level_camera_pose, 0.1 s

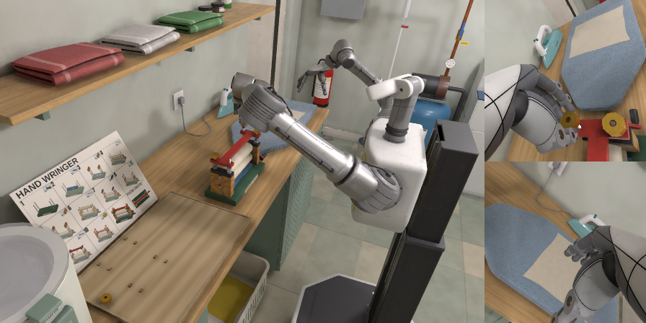R 352 642 1626, 0 100 0, -93 0 35, 104, tips 9 -10 133, 25 112 135, 7 113 135, -11 113 131. L 23 671 1337, 1 100 0, 8 0 -100, 20, tips 16 -32 134, 27 -69 135, 6 -68 135, -11 -47 60. Base. Camera 1747, 1 54 84, 100 -3 0
R588660657500600500407500535104t500500500i500500500m500500500r500500500 L506668584501600500508500400020t500500500i500500500m500500500r500500500 B500500500

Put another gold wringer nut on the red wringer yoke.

L506669584501600499508499400004t497488497i499507498m500503499r500501500
